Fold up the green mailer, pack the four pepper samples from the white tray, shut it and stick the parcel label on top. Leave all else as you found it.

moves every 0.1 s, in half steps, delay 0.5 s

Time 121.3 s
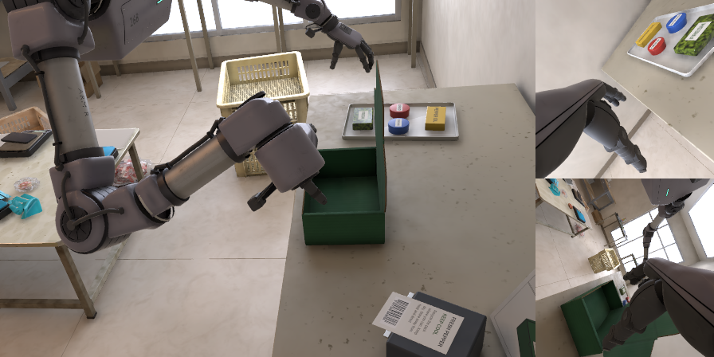C533 R501623442535583543464469588096t515487623i526604625m505606625r484607622l460602603e420611409 L546658645506599513408500540096t515513623i526395624m505394625r484394622l460398603e450574639

Lr503541449l510553459
Lr501517462l505528455
Ll501506473
Lr500501493l500500489
hold
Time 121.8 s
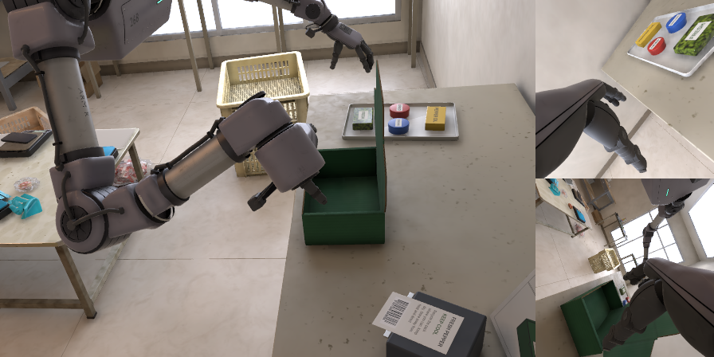C533 R501623442535583543464469588096t515487623i526604625m505606625r484607622l460602603e420611409 L546658645506599513408500540096t515513623i526395624m505394625r488444608l468435607e450574639

Ll500499497
Rr500499500
Rr501484501l501496502
Rr504456492l506471506
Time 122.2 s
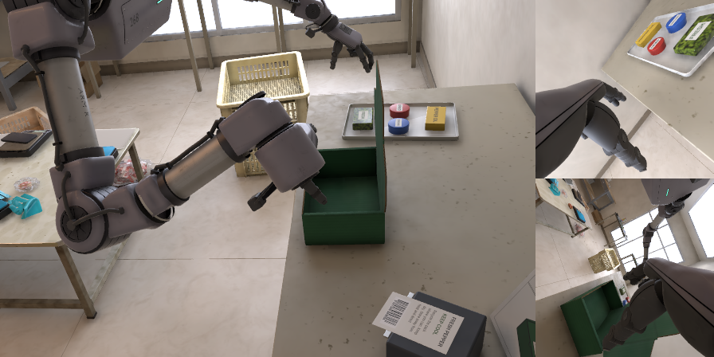C533 R501623442535583543464469588096t515487623i526604625m505606625r484607622l460602603e420611409 L546658645505599513408500540096t515512623i526395624m505394625r489461569l473463563e450574639

Rr505438465l512444492
Rr503452448l511442463
Rr501478457l506467452
Rl501492466
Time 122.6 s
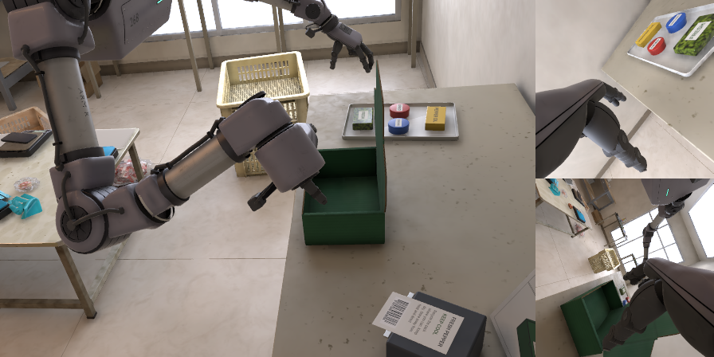C533 R501623442535583543464469588096t515487623i526604625m505606625r484603622l460601604e420611409 L546658645505599513408500540096t515512623i526395624m505394625r489460567l473462560e450575639

Rr500499493l500500489
Rr500501496l500500496
Rr500501497
B499501499
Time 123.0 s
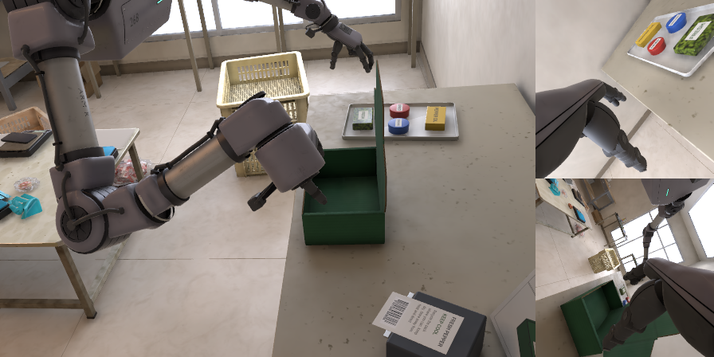C533 R501623442535583543464469588096t515488623i526604625m505606625r489540572l473537567e420611409 L546658645505599513408500540096t515512623i526395624m505394625r489460567l473462560e450575639

B495503493
B489507481
B482511467
B475516455
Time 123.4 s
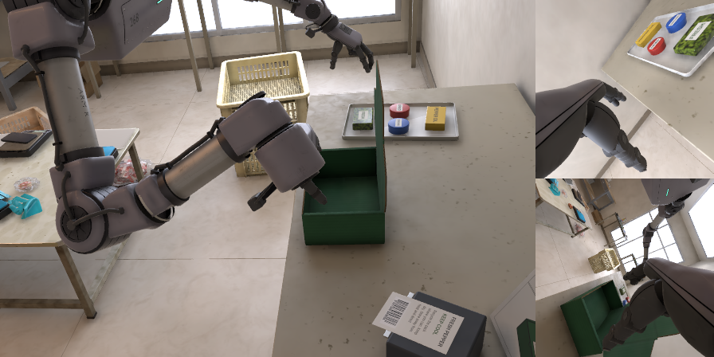C533 R501623442535583543464469588096t515487623i526604625m505606625r489540566l473537560e420611409 L546658645505599513408500540096t515512623i526395624m505394625r489460567l473462560e450575639

B468520443
B463524434
B459527427
B457529423
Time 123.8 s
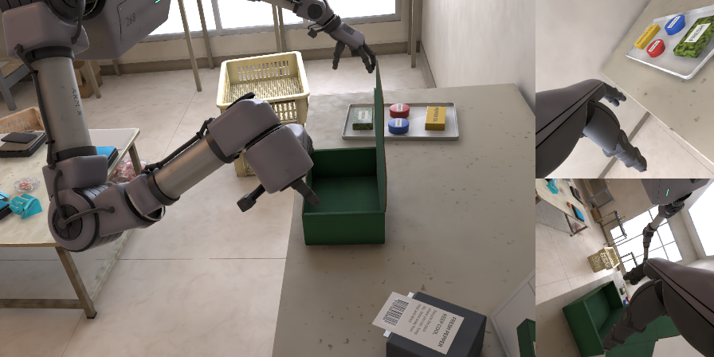C533 R492622441538583541470469590096t515487623i526604625m505606625r489540566l473537560e412611412 L550658640506599512411500546096t515512623i526395624m505394625r489460566l473462560e452575640

B455531419
B456531420
B457530420
B459528425
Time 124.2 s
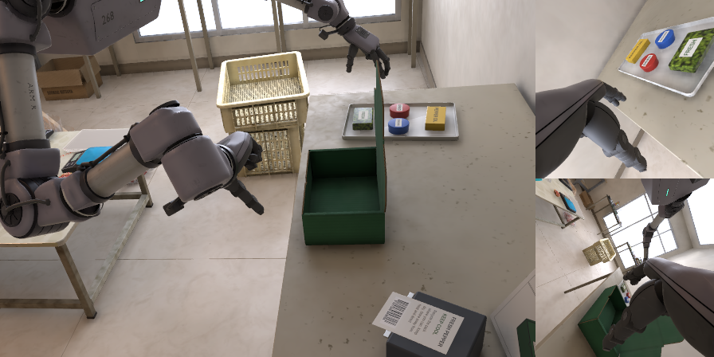C533 R465622441545583533488469594096t515487623i526604625m505606625r489540566l473537560e383611426 L560658626508599511421500562096t515512623i526395624m505394625r489460566l473462560e464575644

B462525432
B466522439
B473518450
B479514461
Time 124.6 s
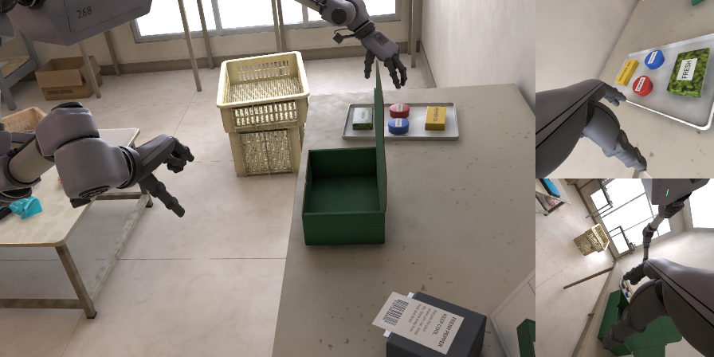C533 R438623447551583523507469595096t515487623i526604625m505606625r489540566l473537560e350611453 L568658609510599509436500576096t515512623i526395624m505394625r489460566l473462560e479575646

B486509475
B493504488
L499500498
hold
